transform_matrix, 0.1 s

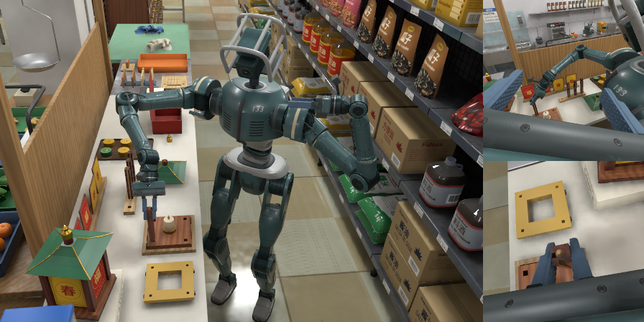R 577 -134 161, 57 37 -73, 54 -84 0, 19. L 236 233 548, 24 -97 -7, -93 -20 -32, 110. Base. Camera 1482 619 1154, -76 -35 -55, -43 90 4
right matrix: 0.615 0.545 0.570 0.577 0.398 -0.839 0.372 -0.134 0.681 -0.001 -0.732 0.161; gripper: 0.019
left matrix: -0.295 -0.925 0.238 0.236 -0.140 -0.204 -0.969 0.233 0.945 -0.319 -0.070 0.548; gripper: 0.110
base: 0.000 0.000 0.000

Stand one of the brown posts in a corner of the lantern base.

right matrix: 0.615 0.544 0.571 0.577 0.399 -0.839 0.371 -0.134 0.681 0.000 -0.733 0.155; gripper: 0.010
left matrix: -0.295 -0.925 0.237 0.236 -0.141 -0.204 -0.969 0.233 0.945 -0.319 -0.070 0.548
